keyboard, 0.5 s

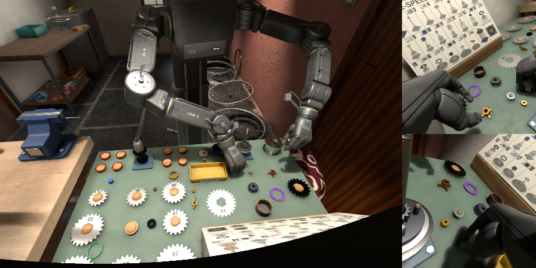R 144 590 462, 10 99 7, 55 0 -83, 1, tips 13 30 104, 13 50 105, 6 36 54, -8 34 49, -18 34 45. L 303 475 473, -34 94 5, 13 0 99, 11, tips 12 -22 105, 12 -56 106, 6 -36 63, -8 -34 55, -18 -33 50. Base. Camera 1404, 0 66 75, 100 0 0

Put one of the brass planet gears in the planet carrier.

R> d3 r30 w14 x1 middle 0 1 0 ring -1 1 -1
